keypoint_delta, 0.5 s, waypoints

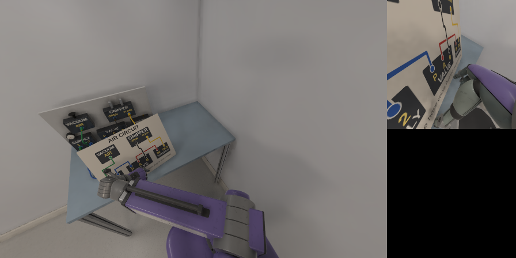R -303 736 335, -18 96 20, 74 0 67, 65, tips 15 -10 122, 16 103 119, 6 37 86, -9 32 79, -18 33 71. Base. Camera 775, 0 72 70, 100 0 0

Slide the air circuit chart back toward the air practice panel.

R494500507496501497503501503t500500500i499500500m500500500r500500499l500500500 B500500500
